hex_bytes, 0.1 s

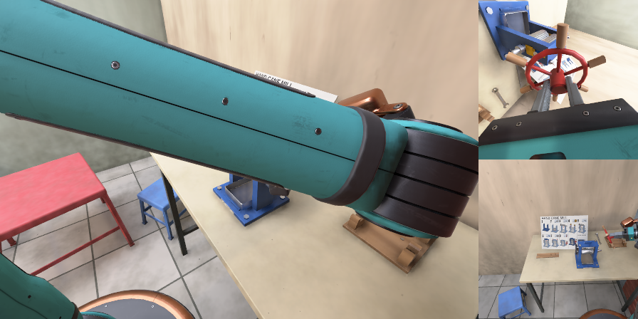R 100 194 356, -18 35 92, -56 -80 19, 29. Camera 448, -1 54 84, 100 1 0

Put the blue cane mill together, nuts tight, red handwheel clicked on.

86170084073C7C58B3FFF
